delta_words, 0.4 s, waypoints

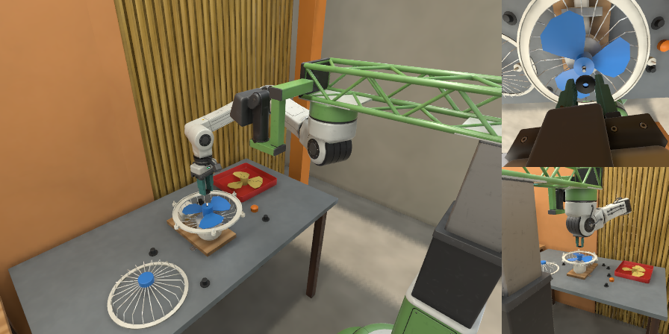R -182 625 965, 0 100 0, 59 0 81, 30. Base. Camera 873, 0 48 88, 100 1 0

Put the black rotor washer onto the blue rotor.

R down 41 near 2 tipaway 0 close 30 B500500500
